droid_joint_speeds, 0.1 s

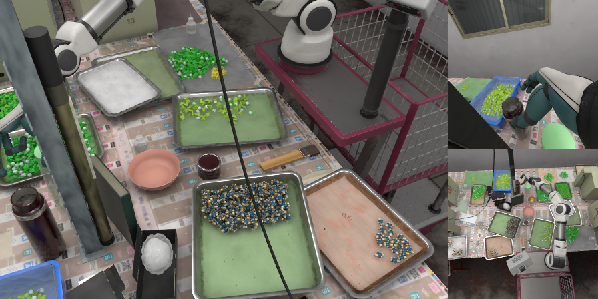R joints 12 63 49 59 -31 20 38, 1120 160 240, 7 67 -74, 100 -7 3, 68, tips 15 5 124, 24 88 126, 6 88 125, -10 40 66. Camera 984 873 887, -29 -64 -71, -91 40 0

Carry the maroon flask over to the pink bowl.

[-0.08, 0.05, -0.02, -0.10, 0.00, 0.02, 0.00, 0.29, 0.000, 0.000, 0.000, 0.000, 0.000, 0.000, 0.000, 0.000, 0.000, 0.000, 0.000, 0.000]
